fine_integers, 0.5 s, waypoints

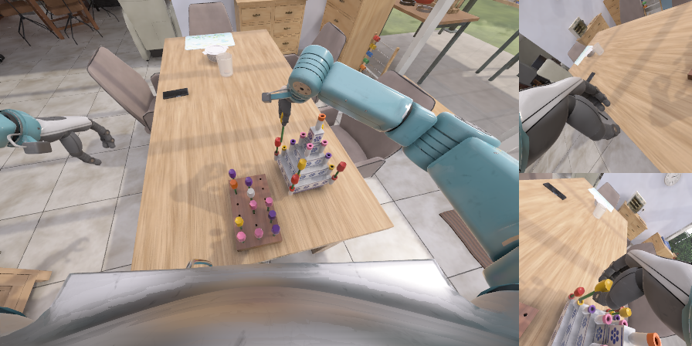R 560 -97 297, -1 0 -100, 100 1 -1, 20, tips 17 29 124, 22 64 126, 5 65 125. L 419 401 318, 0 0 -100, -99 10 0, 41, tips 15 -19 124, 21 -75 126, 4 -75 125. Base. Head -2 57. Camera 112 -2 672, 54 -2 -84, -4 -100 0
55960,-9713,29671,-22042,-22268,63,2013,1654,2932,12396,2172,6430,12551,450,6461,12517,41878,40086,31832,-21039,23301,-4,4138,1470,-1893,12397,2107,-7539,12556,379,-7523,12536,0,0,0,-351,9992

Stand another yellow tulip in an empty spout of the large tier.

57221,-11590,26922,-22988,-21345,139,562,1646,4212,12048,2123,5864,12393,393,5830,12318,41880,40076,31861,-21036,23300,0,4186,1479,-1871,12398,2104,-7598,12552,383,-7590,12534,-14,18,0,-357,9992
